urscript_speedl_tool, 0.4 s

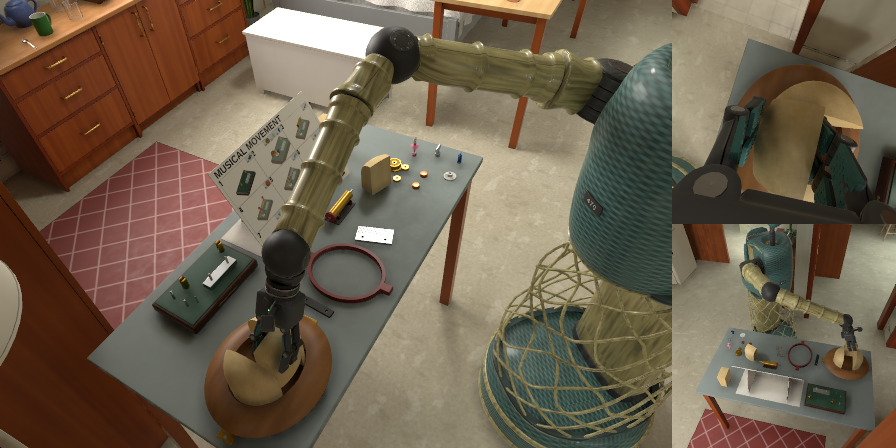R -186 875 485, -21 92 -34, -86 -1 51, 53. Camera 1838, -5 72 69, 100 7 0

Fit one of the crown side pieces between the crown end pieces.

speedl(in_tool([-0.033, -0.002, 0.077, 0.00, 0.00, 0.00]), a=5)
rq_move(166)
